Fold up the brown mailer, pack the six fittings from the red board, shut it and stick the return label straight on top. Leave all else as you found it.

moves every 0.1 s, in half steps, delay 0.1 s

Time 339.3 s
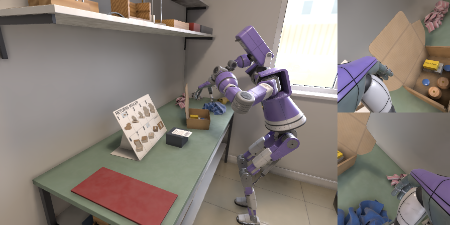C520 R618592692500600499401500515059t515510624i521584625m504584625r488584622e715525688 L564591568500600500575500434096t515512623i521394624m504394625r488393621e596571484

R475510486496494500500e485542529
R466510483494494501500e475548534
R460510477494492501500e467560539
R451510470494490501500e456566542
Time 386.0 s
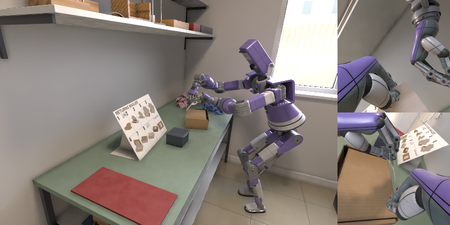C520 R555619640500600500439500421000t516548622i522552626m507548624r488550622e624598698 L556608613412547510545588485000t515456622i521447626m506447625r489456620e616594529

Lt504471484
hold
hold
L504520500
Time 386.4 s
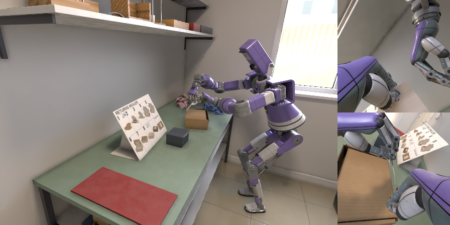C520 R555619640500600500439500421000t516548622i522552626m507548624r488550622e624598698 L556608613412547510545588485000t515456622i521447626m506447625r489456620e616594529

R499500494 L508538499e504518504
R495510467 L520542498e504518502
R492518437 L531536495
R492524421 L537534493
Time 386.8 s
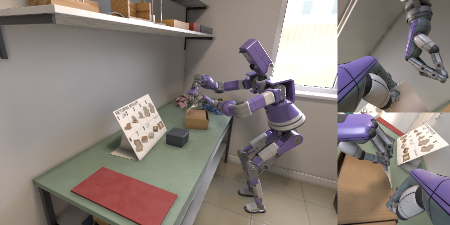C520 R554620636500600500439500421000t516548622i522552626m507548624r488550622e622599694 L559615613412547510545588485000t515456622i521447626m506447625r489456620e617598529

R492524421 L535536493
R493526429 L528538497
R492526437 L526542497
R493528449 L522544496
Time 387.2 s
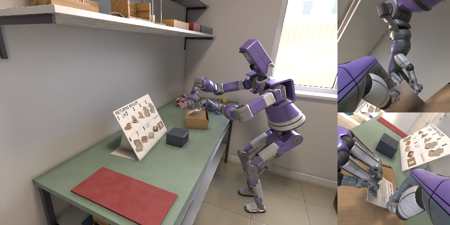C520 R552626619500600501439501421000t516548622i522552626m507548624r488550622e618601683 L566623611412547510545588485000t515456622i521447626m506447625r489456620e619604529

R495528463 L518542498e505518507
R498528482 L510528499e501510506
R499524494 L504512500
R500520500 Lt505471484i498527485m499513492r500503498
